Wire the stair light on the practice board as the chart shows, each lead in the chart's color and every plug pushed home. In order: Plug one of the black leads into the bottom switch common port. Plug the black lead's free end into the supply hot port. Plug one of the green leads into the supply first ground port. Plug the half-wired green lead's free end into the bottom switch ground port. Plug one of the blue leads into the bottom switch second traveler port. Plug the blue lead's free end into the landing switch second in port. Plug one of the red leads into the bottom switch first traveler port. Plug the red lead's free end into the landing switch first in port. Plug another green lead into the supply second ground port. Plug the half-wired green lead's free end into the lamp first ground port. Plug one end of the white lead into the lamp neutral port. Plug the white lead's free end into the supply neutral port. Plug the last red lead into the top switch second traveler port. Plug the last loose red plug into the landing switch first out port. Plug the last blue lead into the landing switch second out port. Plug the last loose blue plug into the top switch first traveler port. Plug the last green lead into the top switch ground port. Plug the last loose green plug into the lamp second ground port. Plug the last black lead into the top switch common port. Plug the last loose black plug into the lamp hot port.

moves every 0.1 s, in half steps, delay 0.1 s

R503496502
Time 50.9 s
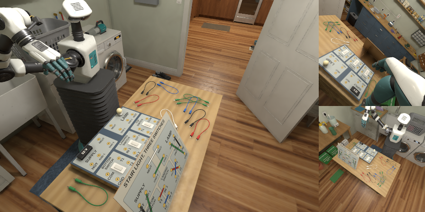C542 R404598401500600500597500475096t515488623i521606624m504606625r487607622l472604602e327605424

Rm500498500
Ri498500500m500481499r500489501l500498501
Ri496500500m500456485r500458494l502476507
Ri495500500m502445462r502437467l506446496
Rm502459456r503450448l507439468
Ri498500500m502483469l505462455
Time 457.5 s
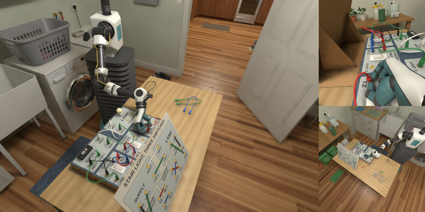C542 R491697411554571456436501423002t519534606i519557606m506545563r490543556l478542551e413670493

R506494499t501496501i499503500
R504490501t501496501
R504484501t501498500
R503480499t500500499
R503482499
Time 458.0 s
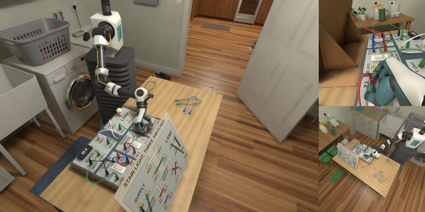C542 R493696411554572456436502423007t519531607i518560606m506545563r490543556l478542551e413670492

R502488501
hold
hold
R494496501
R491498503
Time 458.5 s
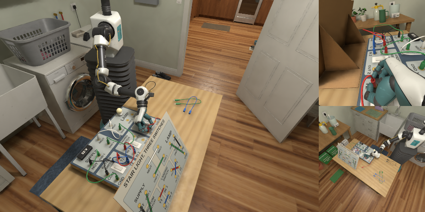C542 R493694410554572456436502423007t519531606i518560606m506545563r490543556l478542551e414669492

R492498504i500501500m500499503r500499502l500500501
Rt499500500m500499505l500500502
Rm500499504
Rr500500502
Rt499505501i500497502m500499507r500498508l501497507
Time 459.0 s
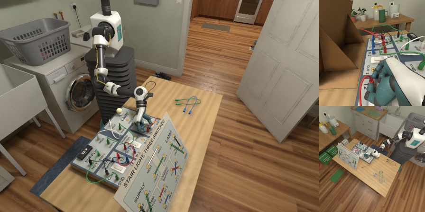C542 R492694410554572456436501423006t518531606i518561606m506544567r490542558l478542553e412669491

R501496503
R503494502i500496501r500499506
Rt500498499i500499499
Rt501506496i502493496m500501499r500501499l501500499
Rt502514491i503486491m500500497r500500497l501500497
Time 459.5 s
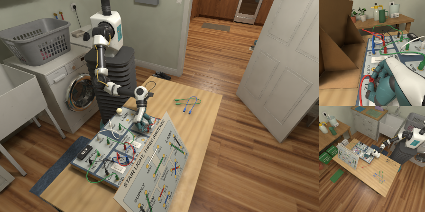C542 R492694410554572456436501423003t517533607i518559608m506543574r490540566l478539560e413669491

Rt503520488i504482488m500500497
Rm500500497r500500497l501500497
Ri504481488m500500497r500500497
R501498503t503518489i504483489m500500497r500500497l501500498
R499502504t502513492i503487492m500500497r500500497l500500498
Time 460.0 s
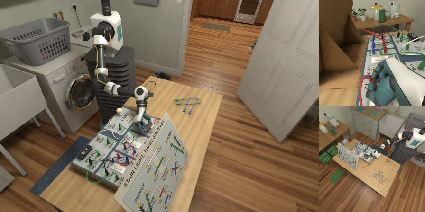C542 R492694410554572456436501423001t518535607i518558608m507543569r490540561l480539556e413669491

R498508506t501509495i502491495m500500497l500500498
R499514504t501511494i502489494m500500497r500501497l500500498
R499520504t501513493i503487493m500500497l500501498
R501522503t501515491i503485491m500501498
R501522503t501517490i504484490m500501498r499501499
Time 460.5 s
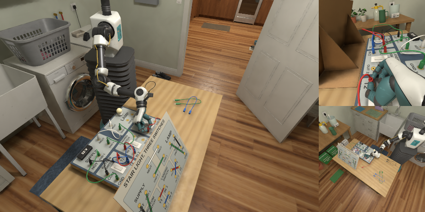C542 R492695411554571456436501423001t519535606i518558607m507544564r491541558l479540552e413669492

R501520503t500519489i504482489m500501499r499501499l500501499
Rt500520488i504481488
Rr500501499l500501499
Ri504482489r500502499l500501499
hold
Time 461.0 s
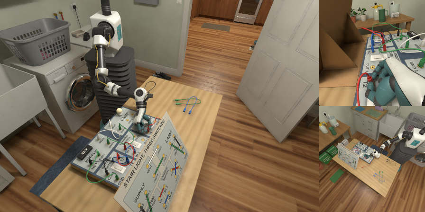C542 R492696411555571456436501423001t519535606i518558607m507545563r490543556l478541551e413670493

hold
R503504502t500510495i502490495
R503498502t501500500i500499500r500499500
R503496502t500497500i500502500
Rt500496501i499504500
R504492501i500503500
